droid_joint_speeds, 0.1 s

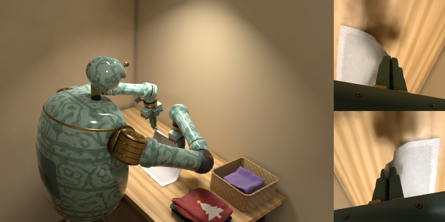R joints 73 21 -65 104 109 -134 31, 486 -72 165, 19 0 -98, -98 -1 -19, 3. L joints 85 40 -76 108 109 -114 12, 507 173 183, 21 0 -98, 98 -1 21, 3. Torso joints 320. Base. Camera -548 -1109 1041, 60 68 -42, 76 -64 6

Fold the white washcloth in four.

[-0.20, -0.16, 0.17, -0.45, -0.45, 0.19, -0.55, 1.00, -0.17, -0.18, 0.05, -0.46, -0.29, 0.18, -0.38, 1.00, 0.000, 0.000, 0.000, 0.00]
